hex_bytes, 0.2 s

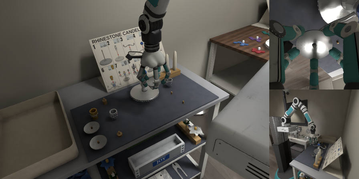R 38 447 666, 0 100 0, 90 0 43, 62, tips 0 -39 146, 37 -12 146, 23 31 146, -23 31 146, -36 -12 146. Base. Camera 1437, -6 59 81, 99 10 0

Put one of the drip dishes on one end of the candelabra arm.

8047FF805800800800B3E8008147F17EE7E67FA8008008007F7810800800800800800800800
